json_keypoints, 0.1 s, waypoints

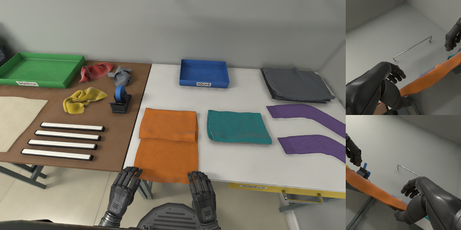R 245 -51 806, 88 29 -37, 35 11 93, 47, tips 15 16 124, 21 78 125, 4 78 126, -13 79 121, -27 80 109. L 245 151 806, 88 -29 -37, -35 12 -93, 48, tips 15 -15 124, 21 -78 125, 4 -79 125, -13 -79 121, -28 -82 110. Base. Head 4 52. Camera 65 6 1438, 61 4 -79, 7 -100 0
{"right": {"points": [138.6, -85.7, 850.3, 232.7, -54.9, 774.6, 256.4, -47.2, 836.9], "thumb": [15.0, 16.3, 124.4], "index": [20.9, 78.5, 125.3], "middle": [4.3, 78.3, 125.7], "ring": [-12.6, 79.2, 121.3], "little": [-27.5, 79.9, 109.0]}, "left": {"points": [138.7, 185.4, 850.3, 232.5, 155.0, 773.9, 256.8, 147.1, 837.2], "thumb": [15.2, -15.3, 124.2], "index": [20.9, -78.4, 125.5], "middle": [4.1, -78.7, 125.4], "ring": [-12.8, -78.7, 121.2], "little": [-27.8, -81.8, 109.6]}, "base": [0.0, 0.0, 0.000], "head": [0.071, 0.906]}

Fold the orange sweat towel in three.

{"right": {"points": [138.6, -85.4, 850.1, 234.5, -54.0, 779.3, 254.4, -47.5, 831.7], "thumb": [14.9, 20.1, 124.4], "index": [20.9, 72.3, 125.3], "middle": [4.3, 71.0, 125.7], "ring": [-12.6, 73.1, 121.3], "little": [-27.5, 74.0, 109.0]}, "left": {"points": [138.9, 185.5, 850.2, 234.4, 154.6, 778.3, 255.1, 147.9, 832.4], "thumb": [15.2, -19.1, 124.2], "index": [20.9, -72.3, 125.5], "middle": [4.1, -72.5, 125.3], "ring": [-12.8, -72.5, 121.2], "little": [-27.8, -78.9, 109.6]}, "head": [0.071, 0.900]}
